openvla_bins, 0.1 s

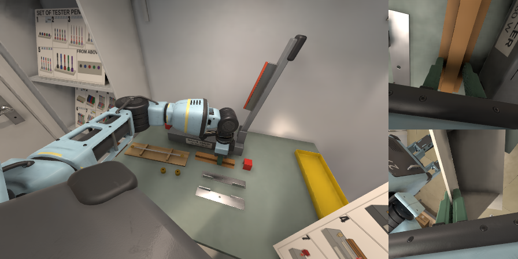R 398 203 71, -47 78 42, 82 21 53, 3. L 116 131 585, 1 78 63, 29 -60 74, 34. Base. Head 37 39. Camera 484, 0 -78 -63

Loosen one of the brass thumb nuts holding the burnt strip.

128 128 128 128 128 128 1 128 125 126 128 128 128 80 128 128 128 128 128
